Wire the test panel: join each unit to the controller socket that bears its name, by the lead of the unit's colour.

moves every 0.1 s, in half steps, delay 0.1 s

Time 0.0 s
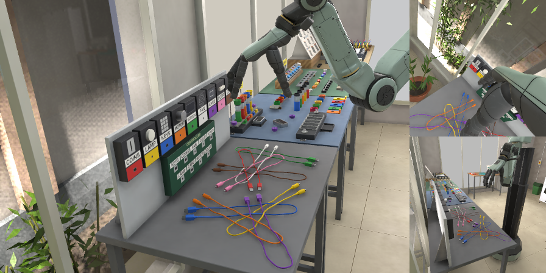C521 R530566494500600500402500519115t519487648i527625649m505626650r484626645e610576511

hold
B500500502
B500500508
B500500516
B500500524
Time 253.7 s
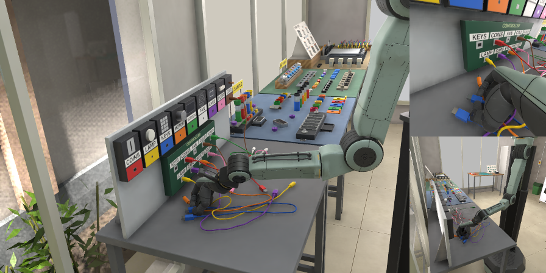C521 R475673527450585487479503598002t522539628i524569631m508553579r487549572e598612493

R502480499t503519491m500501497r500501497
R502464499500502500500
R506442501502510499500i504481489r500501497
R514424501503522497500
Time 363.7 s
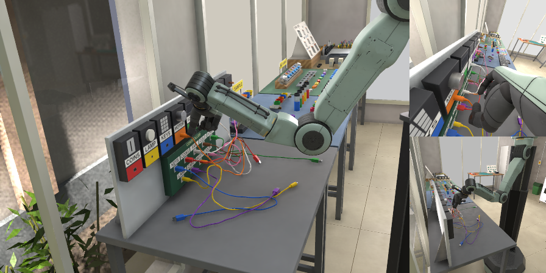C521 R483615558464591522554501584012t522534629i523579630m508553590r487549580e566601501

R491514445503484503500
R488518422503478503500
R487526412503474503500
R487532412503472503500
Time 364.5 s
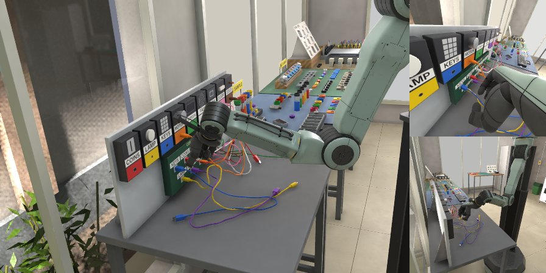C521 R478631527455589512524500597012t522534629i523579630m508553590r487549580e580608491

R497592458498480501500
R497590461500482503500
R499586470500486503500
R499578477498490501500
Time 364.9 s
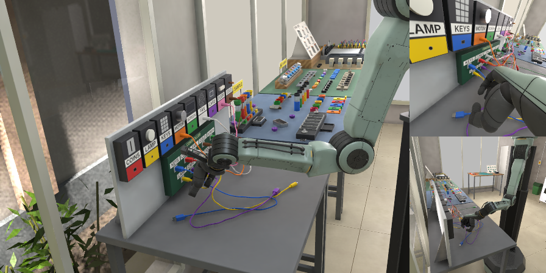C521 R477651518453588505510500599012t522534629i523579630m508553590r487549580e589611489

R500562487498494501500
R500550497
R500536500
R500520500
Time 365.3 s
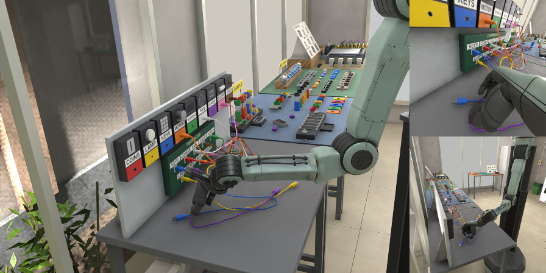C521 R477665515453588503507500600012t522534629i523579630m508553590r487549580e591612489

R500508500
hold
hold
R494500502500494500500
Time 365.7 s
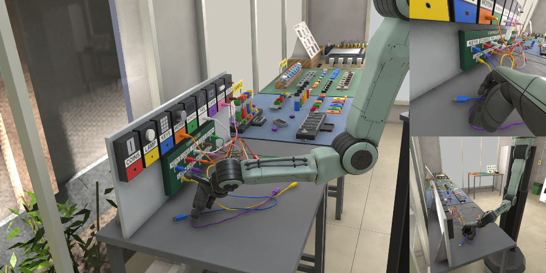C521 R477666515453588503507500600012t522534629i523579630m508553590r487549580e591612489

R488502505500486500500
R478504505500478500500
R469504507500470500500
R465506508500466500500
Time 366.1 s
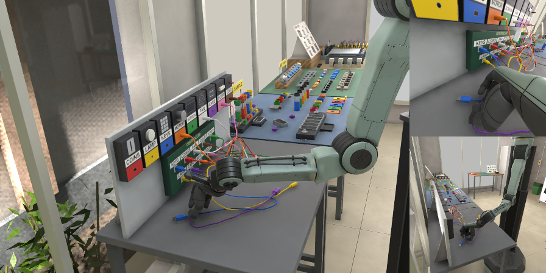C521 R472667516453588495490500600012t522534629i523579630m508553590r487549580e591612490

R467508507500468500500
R474514506500476500500
R483522504500484500500
R491524502501490502500
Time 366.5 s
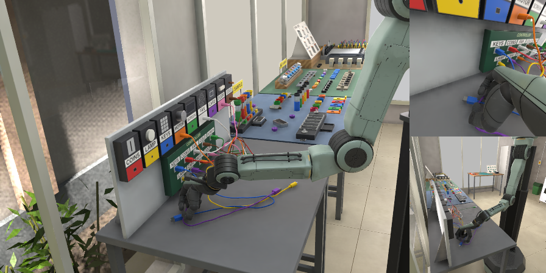C521 R466670517456589487472500596012t522534629i523579630m508553590r487549580e589611492

R498522501
R502518499
R500510500
hold
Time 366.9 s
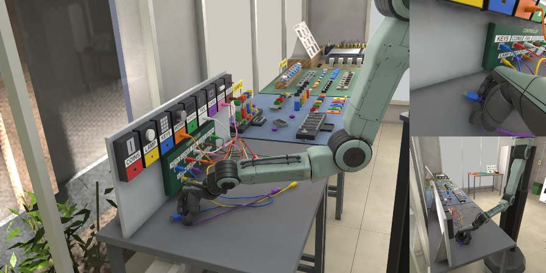C521 R466674517455588486470500595012t522535628i523579630m508553590r487549580e589611492

Rt500499501
Rm500499500
Rt500498501
hold
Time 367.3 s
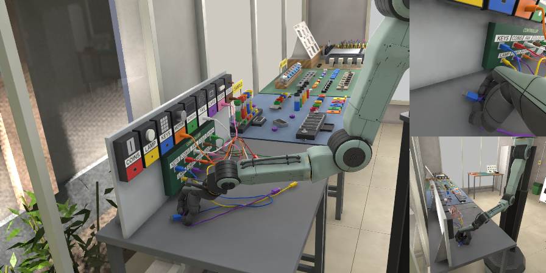C521 R466674517455588486470500595011t523535628i523579630m508552590r487549580e589611492

Rt499498501
Rt499495501i499503500
R499498498t499494501
R499494498i500502500m501501500
R496490498t500496500
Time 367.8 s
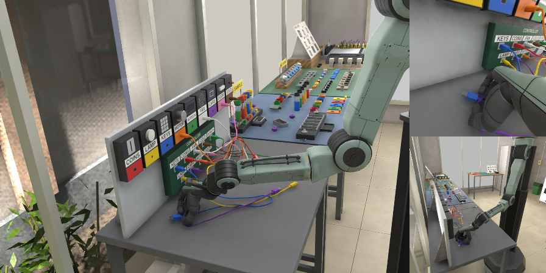C521 R466673517455588486470500595017t522531629i523582630m508552589r487549580e589611492

R492490499t500498500
R487494500t500501500
R489502499t501503500m499500500
R492508499
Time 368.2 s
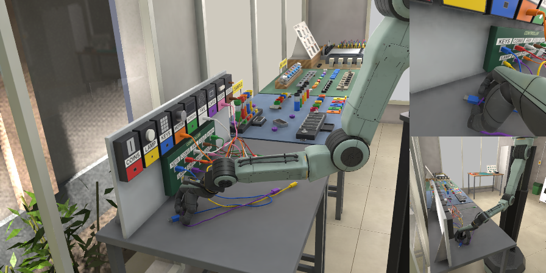C521 R464672517455588486470500595019t522529629i523582630m509553589r487549580e588611492

R494510499
R498510501t500501500
hold
R500506500t499500500
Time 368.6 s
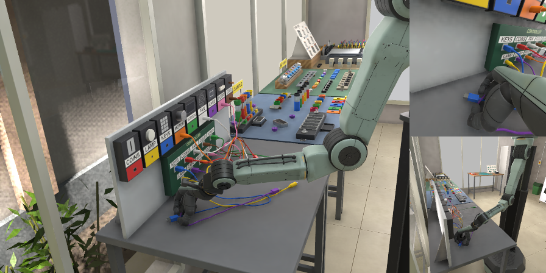C521 R463673517455588486470500595017t523531629i523582630m508553589r487549580e586610492

hold
hold
Rt498500501
hold
R501500502
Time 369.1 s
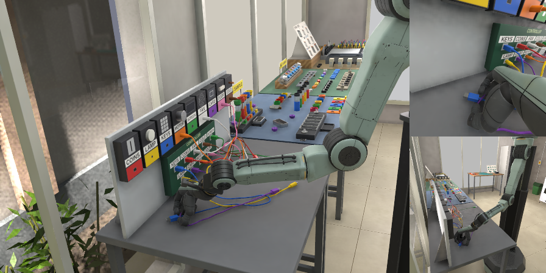C521 R463674516455588486470500595017t523531628i523582630m508553589r487549580e586610492

R498496501m500499501
R494492499
R492492499
R492500499
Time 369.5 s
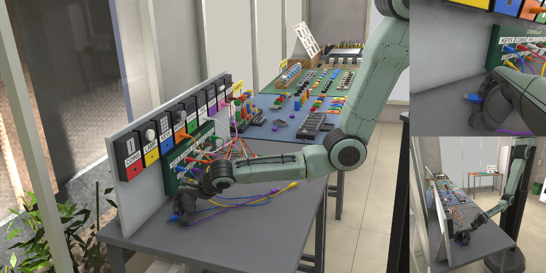C521 R462673517455588486470500595017t521531629i523582630m508552590r487549580e586610492

R493508501t501500500m500500499
R496510501m500501499
R499510498
hold
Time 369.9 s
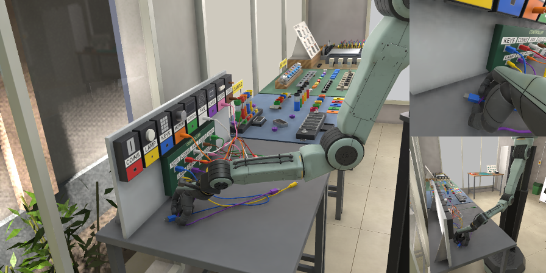C521 R461673517455588486470500595016t522531628i523582630m508552590r487549580e584609492

hold
hold
hold
R500500500t500498501
R504496499
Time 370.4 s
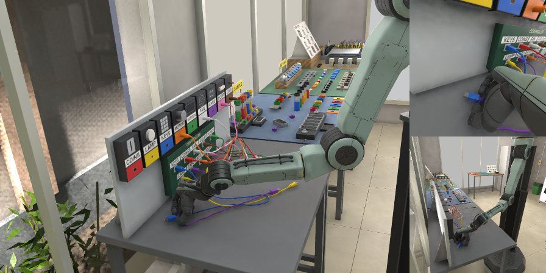C521 R461674516455588486470500595016t523532628i523582630m508553589r487549580e584609492

R507486496t500498501
R512476493
R516470492t499500500
R519470492t500501500
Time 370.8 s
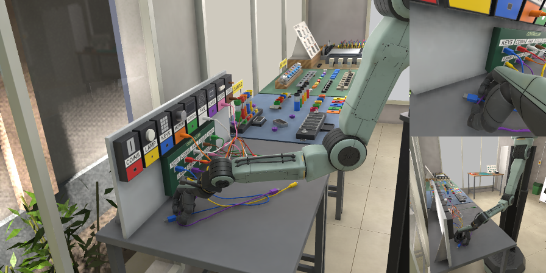C521 R463670515455588486470500595018t522530629i523582630m508553589r487549580e588611492

R516478492
R512488493
R505492496
hold
